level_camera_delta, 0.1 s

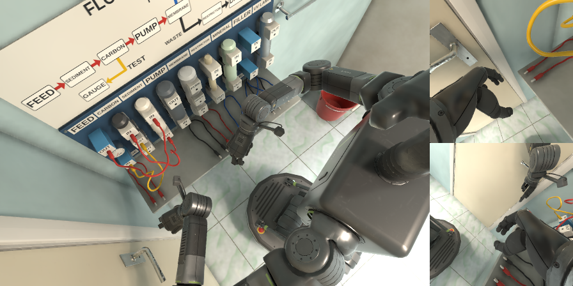R 13 852 275, 4 100 -5, -61 -2 -79, 20, tips 15 29 124, 24 64 126, 6 65 125, -10 40 66, -22 39 60. L -252 894 72, -11 98 17, 86 1 52, 68, tips 15 -5 124, 24 -89 126, 6 -88 125, -10 -40 66, -21 -39 60. Base. Camera 972, -10 92 37, 99 11 0

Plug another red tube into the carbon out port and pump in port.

R518546514505507503499t500500500i500500500m500500500r500500501l500500500 L492538500485511492500t500500500i500500500m500500500r500500500l500500500 B500500500
